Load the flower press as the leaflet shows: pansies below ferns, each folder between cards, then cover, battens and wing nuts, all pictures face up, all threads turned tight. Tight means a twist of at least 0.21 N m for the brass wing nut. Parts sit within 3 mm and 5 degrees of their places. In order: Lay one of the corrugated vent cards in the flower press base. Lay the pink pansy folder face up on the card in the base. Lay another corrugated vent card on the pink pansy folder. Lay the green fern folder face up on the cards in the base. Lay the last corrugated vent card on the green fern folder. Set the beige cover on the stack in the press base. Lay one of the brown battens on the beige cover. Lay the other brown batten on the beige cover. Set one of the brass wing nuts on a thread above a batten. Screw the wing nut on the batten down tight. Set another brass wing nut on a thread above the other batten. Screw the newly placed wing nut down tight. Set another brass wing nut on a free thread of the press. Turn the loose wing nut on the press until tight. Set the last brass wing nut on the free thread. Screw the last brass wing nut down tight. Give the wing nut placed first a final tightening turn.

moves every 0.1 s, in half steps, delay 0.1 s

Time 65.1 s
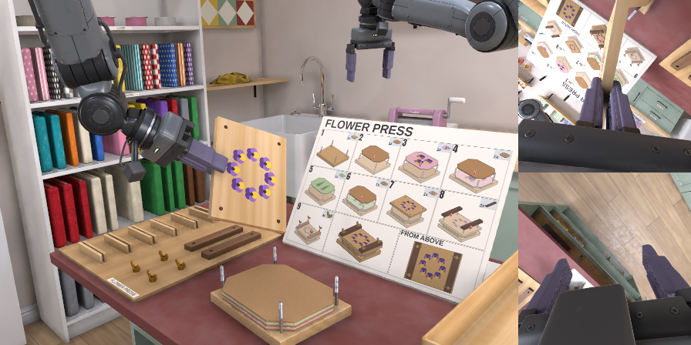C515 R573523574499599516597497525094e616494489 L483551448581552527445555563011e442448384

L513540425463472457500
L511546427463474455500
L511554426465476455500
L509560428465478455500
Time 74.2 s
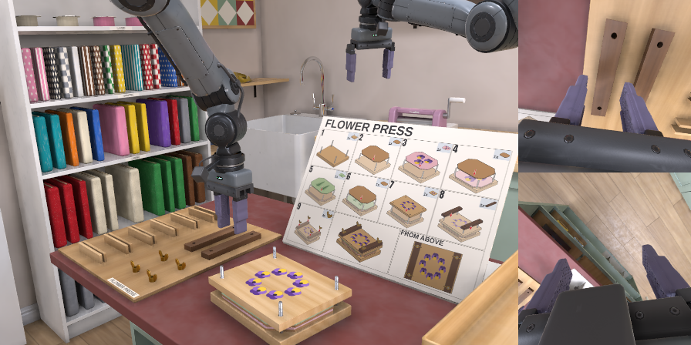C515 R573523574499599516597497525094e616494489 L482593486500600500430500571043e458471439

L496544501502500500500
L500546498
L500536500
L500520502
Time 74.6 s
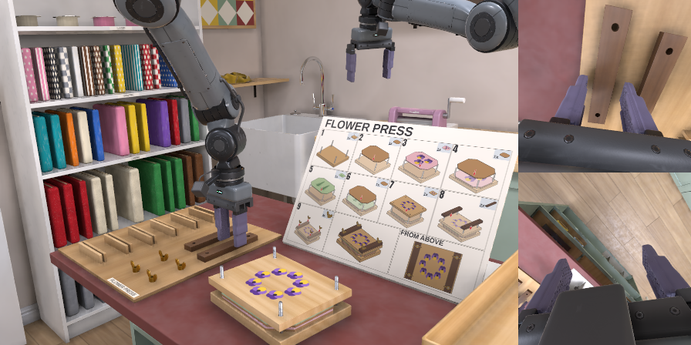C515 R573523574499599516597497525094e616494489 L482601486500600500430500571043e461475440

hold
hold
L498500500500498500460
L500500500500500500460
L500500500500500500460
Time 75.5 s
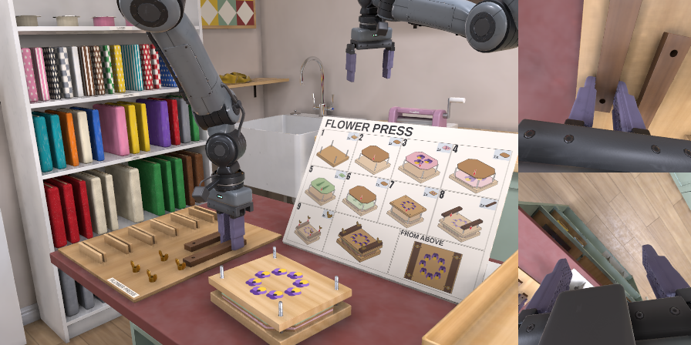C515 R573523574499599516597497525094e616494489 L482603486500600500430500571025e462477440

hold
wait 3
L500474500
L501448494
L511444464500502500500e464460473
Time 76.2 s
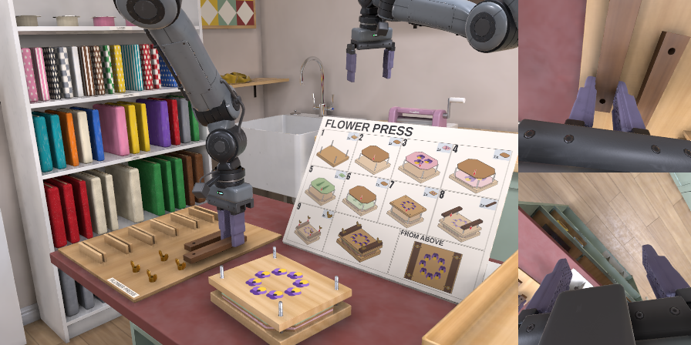C515 R573523574499599516597497525094e616494489 L482599486500600501430499571025e461476440

L523454428498504498500
L524460407498506500500
L520464402498506502500
L519466400500506500500
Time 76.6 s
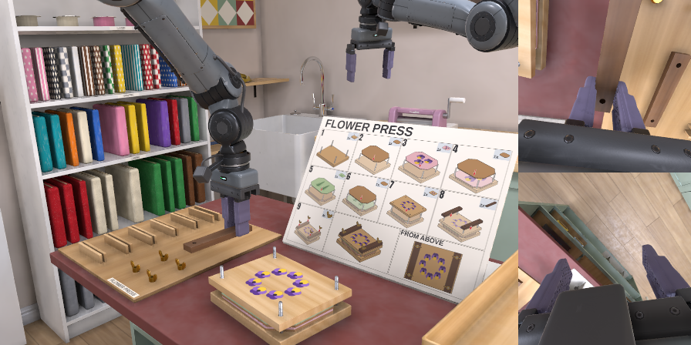C515 R573523574499599516597497525094e616493489 L487587467499600500433499574025e450467427

L519468400500506500500
L520478406500508500500e477480445
L522490418500508498500e483484454
L518506443500506498500e492496471
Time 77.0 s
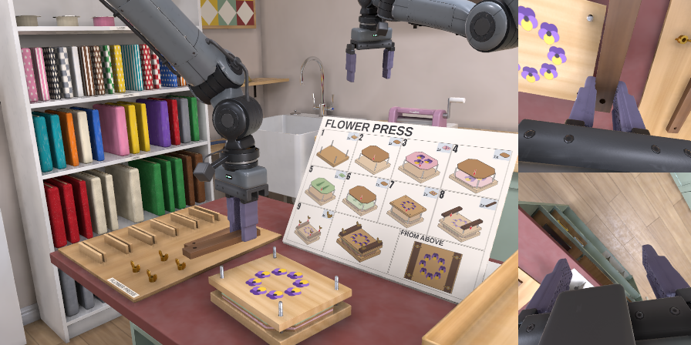C515 R573524574499599516597497525094e616493489 L491582449499600500436499577025e445463416

L511518466500504498500
L506514485
hold
hold
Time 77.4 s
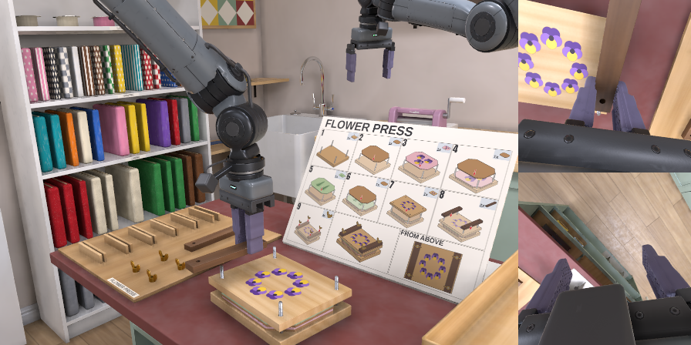C515 R573523574499599516597497525094e616494489 L493585442500600500438500579025e445463412

hold
L514500512
L528502522
L534502525
L530500524
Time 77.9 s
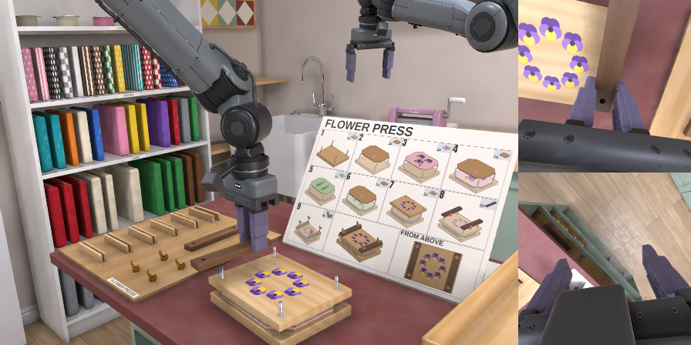C515 R573523574499599516597497525094e616494489 L496585445501600500438500579025e446465415

L525500520
L519500515
L511500506
L505500503
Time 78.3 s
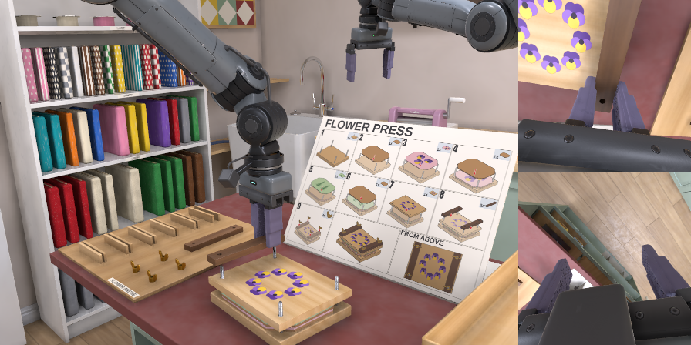C515 R573523574499599516597497525094e616494489 L501585449500600500438500579025e448468421

hold
hold
hold
L498504498
L498508498
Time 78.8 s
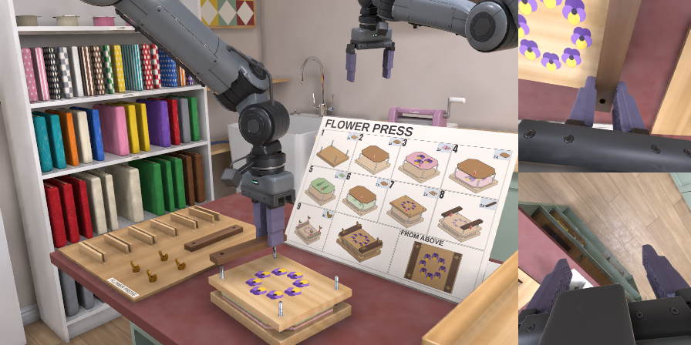C515 R573523574499599516597497525094e616494489 L502585449500600500438500579025e449468421

L498512498
L498512500
L498510500
L500510500
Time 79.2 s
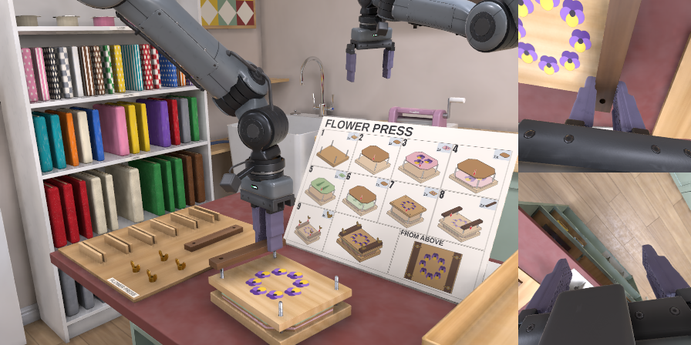C515 R573523574499599516597497525094e616494489 L501587449501600500438500579025e449469421

L500510500
L500512500
L500512500
L500510500
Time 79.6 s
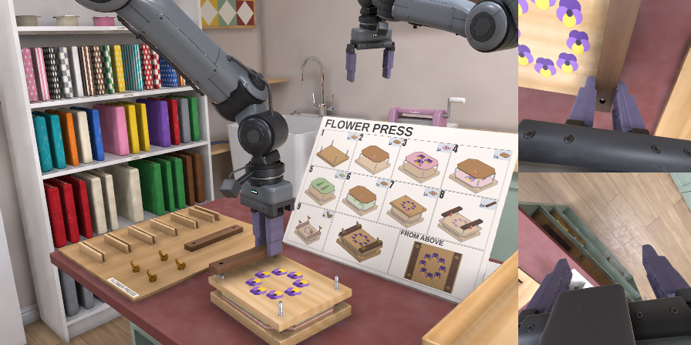C515 R573523574499599516597497525094e616494489 L501590449500600500438500579025e450471422

L500510500
L500512500
L500508500
hold
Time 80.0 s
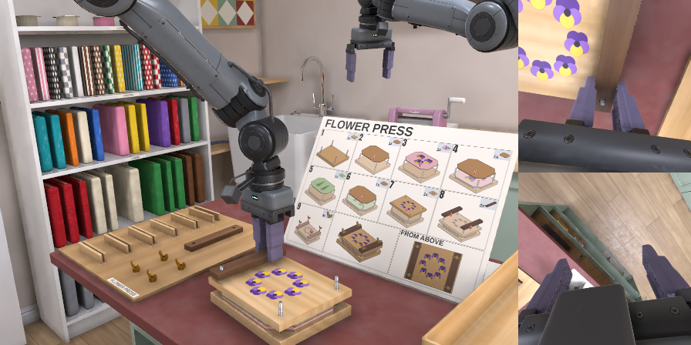C515 R573523574499599516597497525094e616494489 L501592449501600500438500579025e451472422

L500500500
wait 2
L500500500500500500519
Le499494506
hold
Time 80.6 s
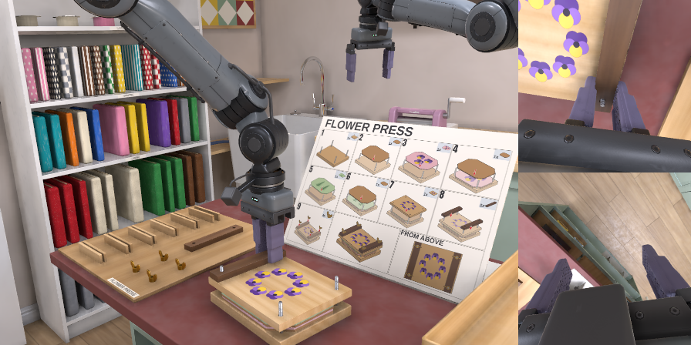C515 R573523574499599516597497525094e616494489 L502593449501600500438500579025e451472422

hold
hold
hold
L500500500
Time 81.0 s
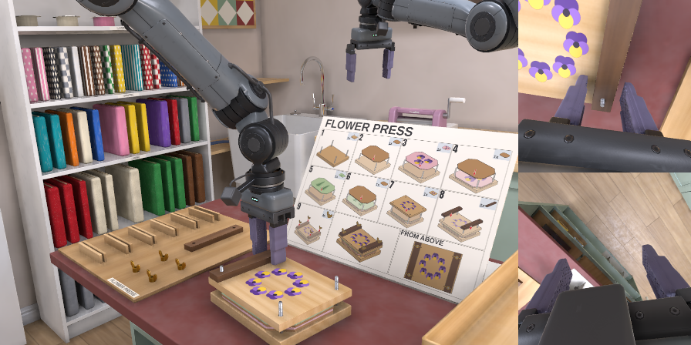C515 R573523574499599516597497525094e616493489 L501593449501600500438500579044e451472423

hold
L500486500
L498462502500500498500
L487448520500498498500
L469452551500496498500
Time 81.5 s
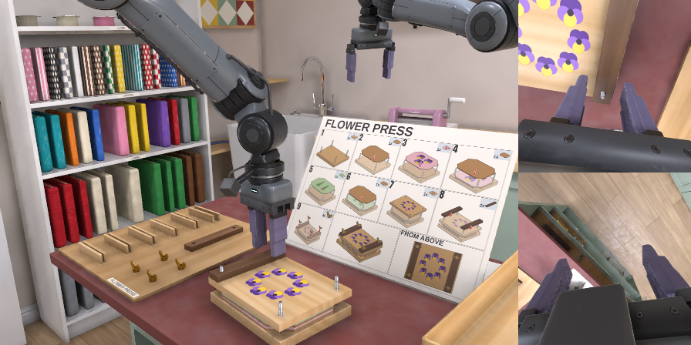C515 R573523574499599516597497525094e616493489 L501587450501600500438501578044e449469422

L457470575498494498500
L451494588498494500500
L451512590498494502500e517500548
L451520590498494502500e525506555
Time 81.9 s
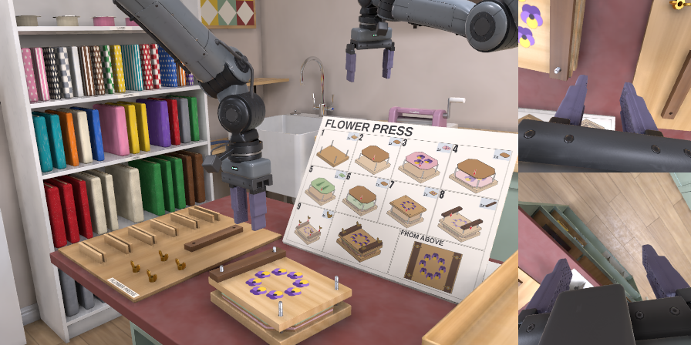C515 R573523574499599516597497525094e616493489 L490583469502600499434502575044e450465428

L449522591500494502500e526508551
L447522589500494502500
L446518581500496502500
L446514573502496502500
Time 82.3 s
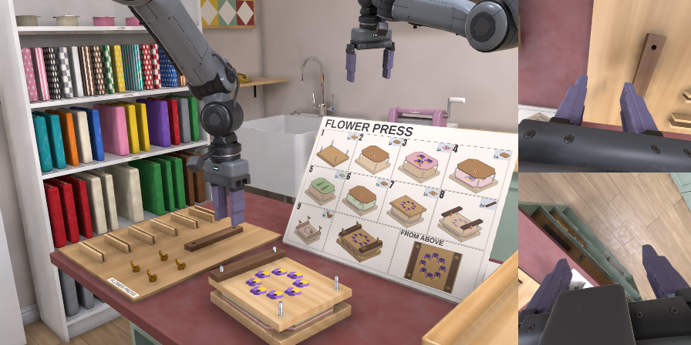C515 R573523574499599516597497525094e616493489 L480588486501600499431501573044e455467437

L456518555
L473524532
L486522516502500500500
hold
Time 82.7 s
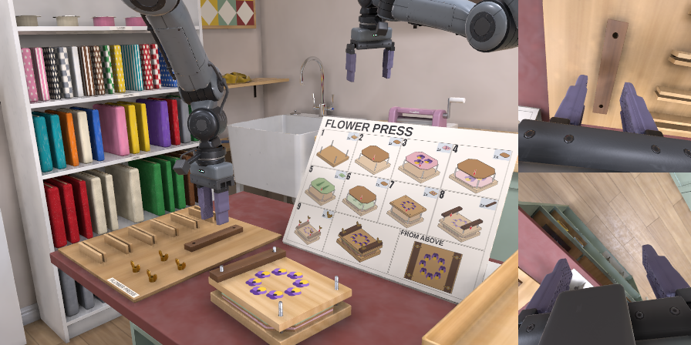C515 R573523574499599516597497525094e616493489 L472592497500600500430501572044e461470444

hold
hold
hold
L500522500500498500500
L500544498
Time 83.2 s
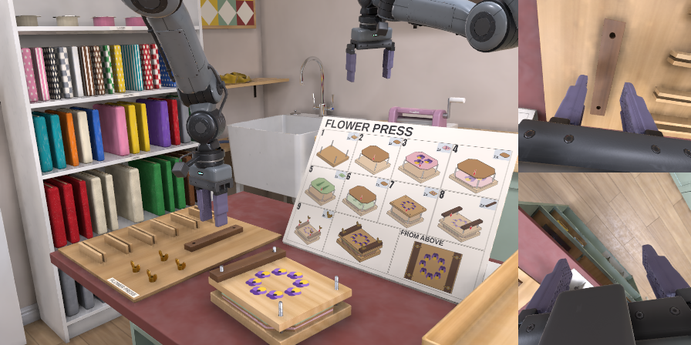C515 R573523574499599516597497525094e616493489 L471593497500600500430500572044e462472445

L504550497498498502500
L500538500
L500520500
hold
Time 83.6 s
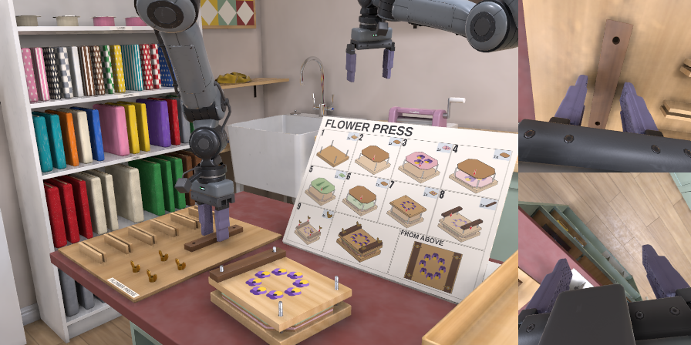C515 R573523574499599516597497525094e616493489 L472602497500600499429500571044e467478447

hold
L500500500500500500460
L500500500500500500460
L500500500500500500460
hold
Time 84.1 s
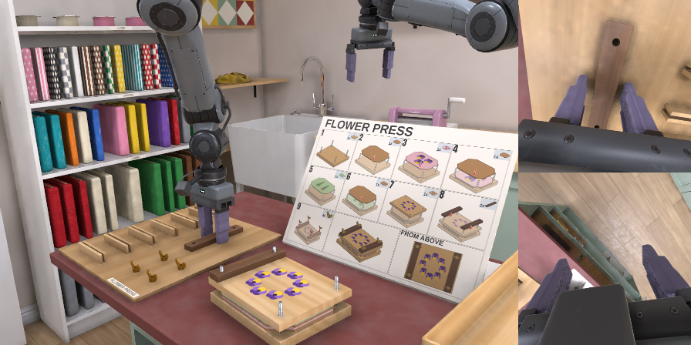C515 R573523574499599516597497525094e616493489 L471603497499600500429500571044e468478447

hold
L500500500500500500470
hold
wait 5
L502476500
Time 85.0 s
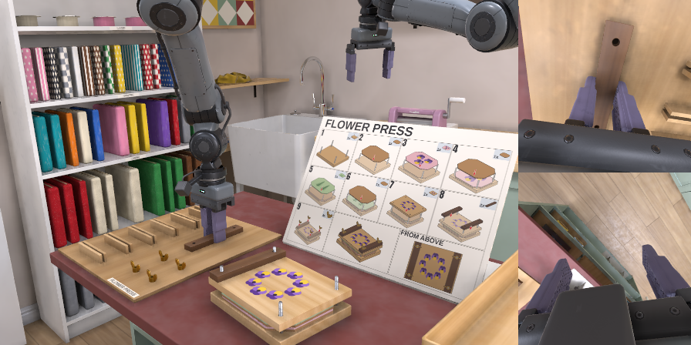C515 R573523574499599516597497525094e616493489 L471603497499600500429500571025e468478447

L503452495
L512444472498502498500e456456478
L530450443494504499500
L541460423494504499500
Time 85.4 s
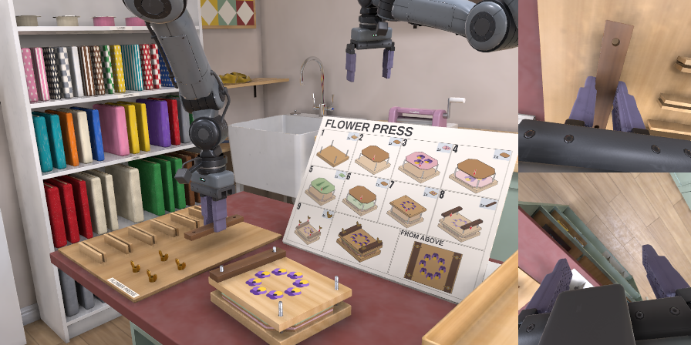C515 R573523574499599516597497525094e616493489 L473594494500600499430500571025e461472443

L544466416496504499500
L546472414498504500500
L548478416498504500500
L548482414e478488461
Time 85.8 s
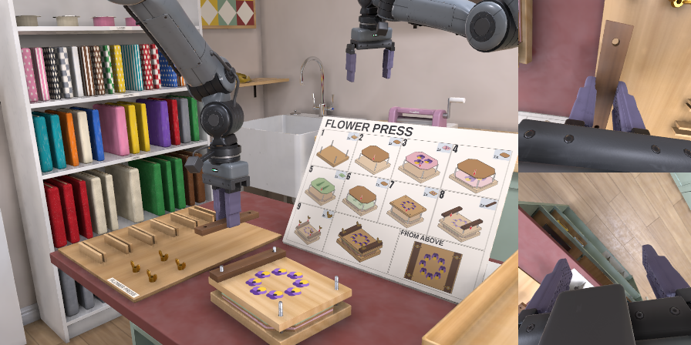C515 R573523574499599516597497525094e616493489 L482586476499600496432502573025e453467433

L548484414500502500500e480490463
L548486414502504502500e484496460
L549488412502504502500e488502459
L548490414504502499500e490502461
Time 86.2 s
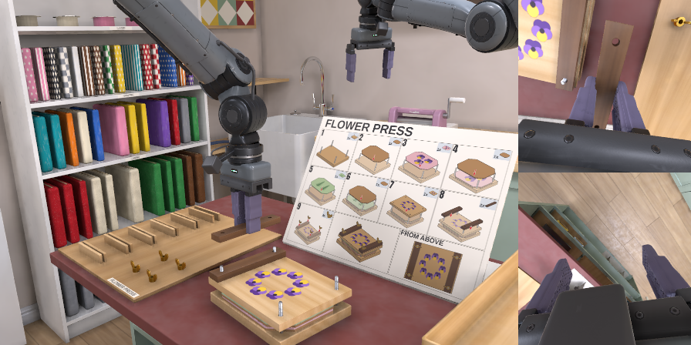C515 R573523574499599516597497525094e616494489 L493583457498600497434501575025e448465424

L548492414504502499500e491502465
L547492412502502500500
L547496412502502500500
L545500410502504500500
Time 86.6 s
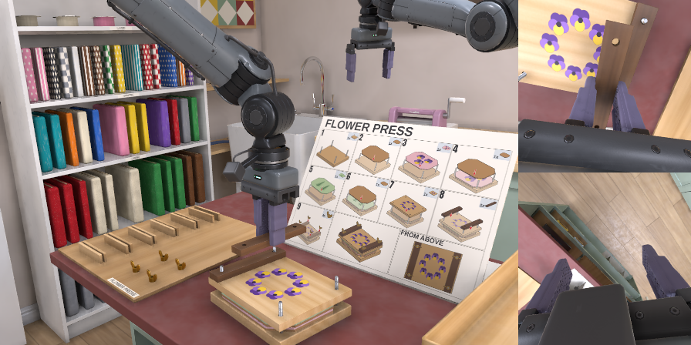C515 R573523574499599516597497525094e616493489 L504580438498600499435499576025e447466416

L543502413
L540506419500504498500e503516477
L534512432
L523520454500502498500
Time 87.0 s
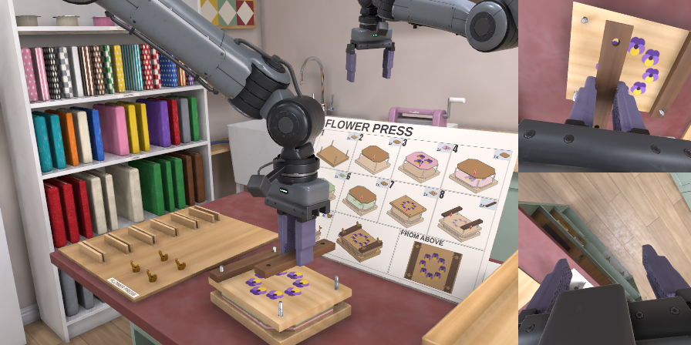C515 R573524574499599516597497525094e616494489 L513581419499600500437499578025e447470409

L514522472498502498500
L506514489
hold
hold
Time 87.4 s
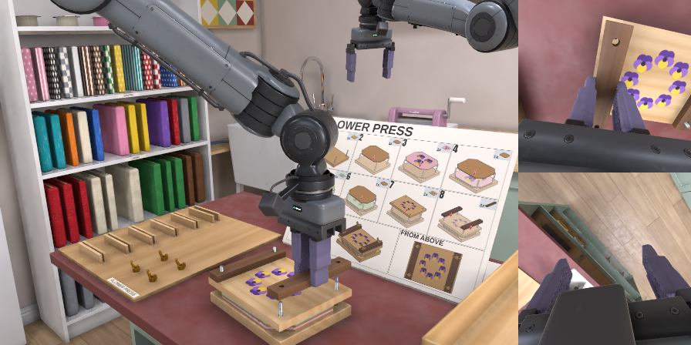C515 R573523574499599516597497525094e616494489 L517585412499600499438500579025e448473408

hold
L498502500
L498506498
L498510498502500500500
L498510498
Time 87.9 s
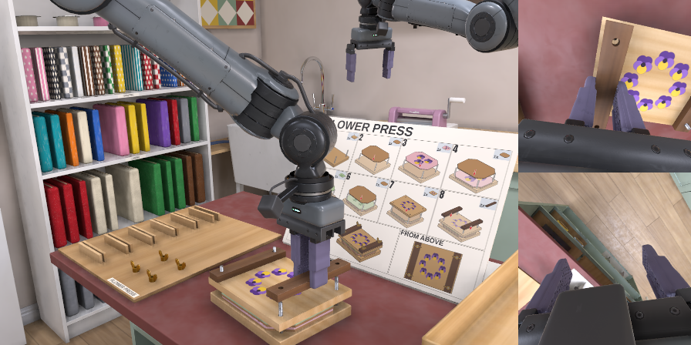C515 R573523574499599516597497525094e616494489 L517586412499600499438500578025e448473408

L498510498e500502488
L498512500e502506488
L500512500500502500500e503508491
L500512500
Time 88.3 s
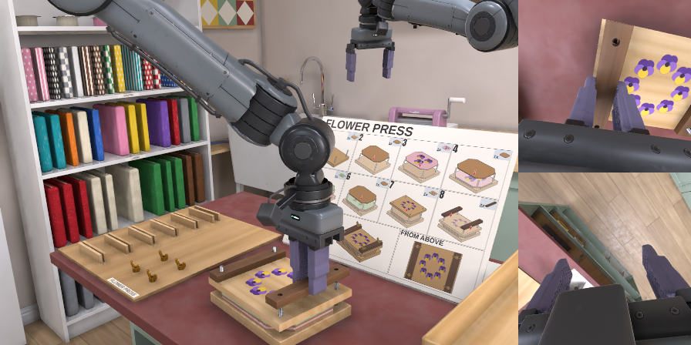C515 R573523574499599516597497525094e616493489 L516588411500600500438500578025e449474406

L500510500
L500510500
L500512500
L500512500
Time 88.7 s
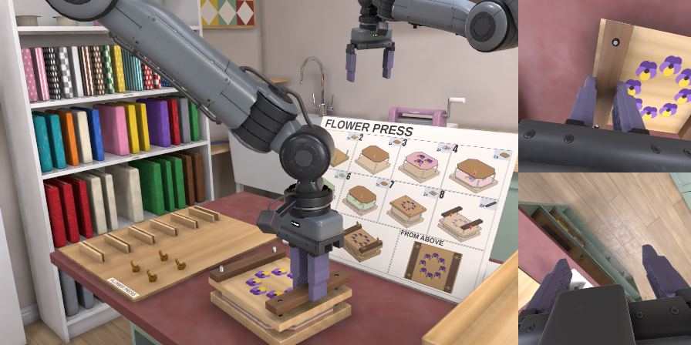C515 R573523574499599516597497525094e616493489 L516591411500600500439500579025e449476406

L500510500
L500506500
hold
hold
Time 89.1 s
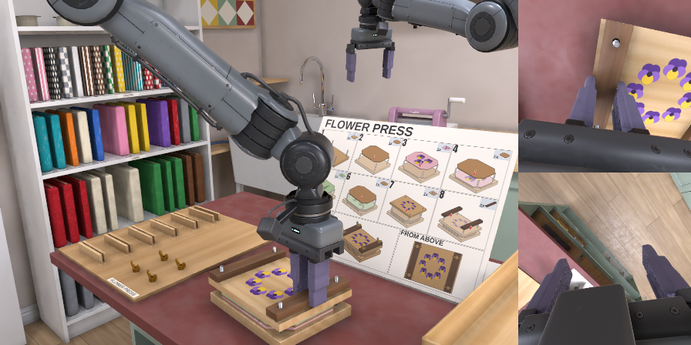C515 R573523574499599516597497525094e616493489 L516593411500600500439500579025e450477406

L500500500500500500519
hold
hold
hold
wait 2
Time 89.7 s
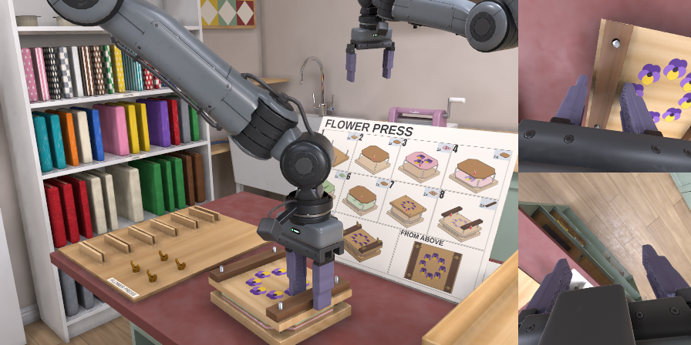C515 R573523574499599516597497525094e616493489 L516593411500600500439500579044e450477406

L500500500500500500480
L498482502
L494458503500504500500
L472454516500516500500
L447464536500528500500
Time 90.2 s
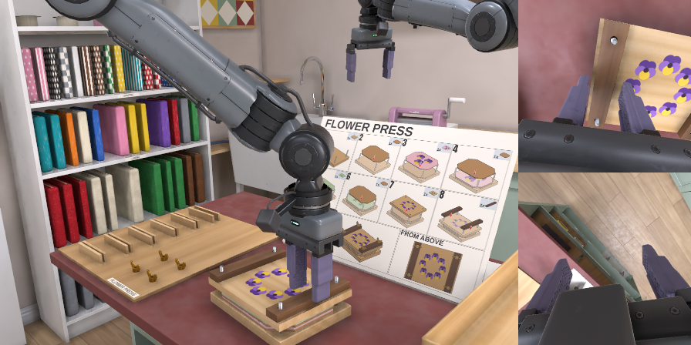C515 R573523574499599516597497525094e616493489 L516588412500600500440500580032e448474405

L429476549500534500500
L421484550500536500500
L419492551498536500500
L417496553498536500500e490464500
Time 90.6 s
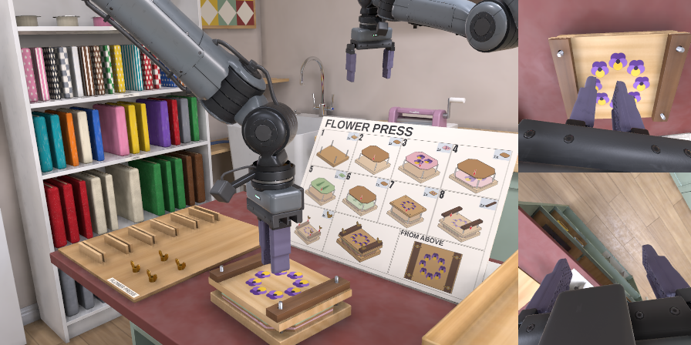C515 R573523574499599516597497525094e616494489 L502582421500600500461500592024e444463401

L419500553500536500500e492470501
L418502549500536500500
L422504546500536500500
L422502546500536500500
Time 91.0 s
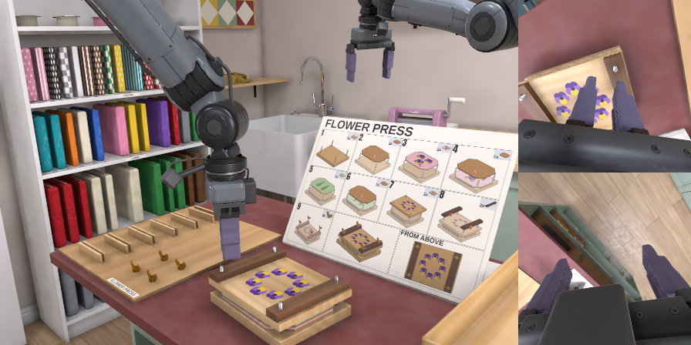C515 R573523574499599516597497525094e616493489 L483582432500600500488500599024e442456401

L426504546500536500500
L428504543500536500500
L430504543500536500500
L430504543500536500500
